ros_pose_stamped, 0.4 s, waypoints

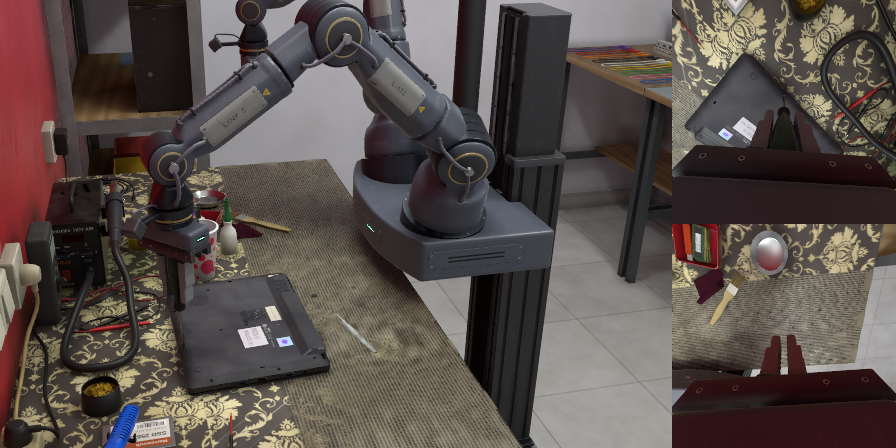R 341 -377 233, 0 0 -100, 0 -100 0, 8. L 567 307 129, 0 0 -100, 70 -71 0, 26. Base. Camera 588 1452 747, -22 -89 -41, -97 23 1
right_pose: {position: {x: 0.3413, y: -0.3774, z: 0.2327}, orientation: {x: -1.000, y: -0.002, z: 0.000, w: 0.001}}
right_gripper: {position: 0.0076}
left_pose: {position: {x: 0.5672, y: 0.3070, z: 0.1289}, orientation: {x: 0.925, y: 0.379, z: -0.001, w: 0.000}}
left_gripper: {position: 0.0263}
base: {forward: 0.0000, left: 0.0000, turn_left: 0.000}

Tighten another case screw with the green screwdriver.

right_pose: {position: {x: 0.3413, y: -0.3775, z: 0.2327}, orientation: {x: -1.000, y: -0.002, z: 0.000, w: 0.002}}
right_gripper: {position: 0.0088}
left_pose: {position: {x: 0.5646, y: 0.3077, z: 0.1289}, orientation: {x: 0.670, y: 0.743, z: -0.001, w: 0.000}}
left_gripper: {position: 0.0000}
base: {forward: -0.0001, left: 0.0000, turn_left: 0.000}
